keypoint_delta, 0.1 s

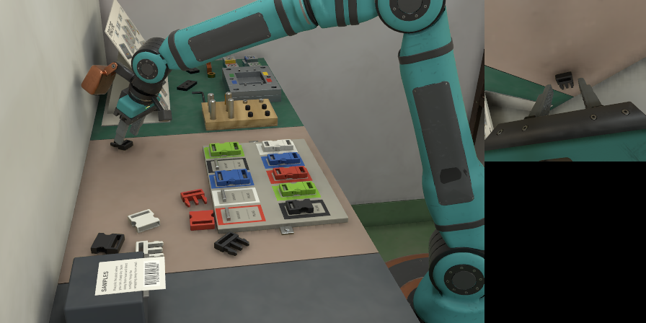R -286 576 1237, -40 89 21, -47 -1 -88, 49. Camera 614, 0 47 88, 100 1 0

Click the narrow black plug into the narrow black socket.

R500517499500500501499501502
